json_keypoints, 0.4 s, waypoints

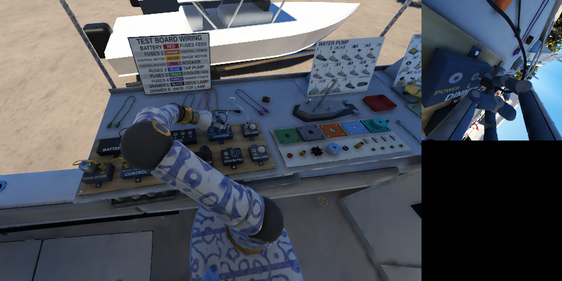R 496 17 75, 12 -82 -57, 8 -56 83, 19, tips 0 28 101, 12 2 144, -12 2 144. Base. Head -8 55. Camera 12 141 649, 57 -8 -82, -14 -99 0
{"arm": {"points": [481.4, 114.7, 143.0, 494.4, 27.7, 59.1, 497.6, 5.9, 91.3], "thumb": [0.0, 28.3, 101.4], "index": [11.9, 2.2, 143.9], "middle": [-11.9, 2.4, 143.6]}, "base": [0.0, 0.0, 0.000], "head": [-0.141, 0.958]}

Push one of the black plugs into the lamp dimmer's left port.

{"arm": {"points": [480.5, 120.2, 137.8, 494.3, 29.3, 59.7, 496.2, 15.4, 80.1], "thumb": [0.0, 28.2, 101.5], "index": [-8.9, 0.8, 132.8], "middle": [8.8, 1.5, 132.6]}, "base": [0.0, -0.2, 0.000], "head": [-0.141, 0.955]}
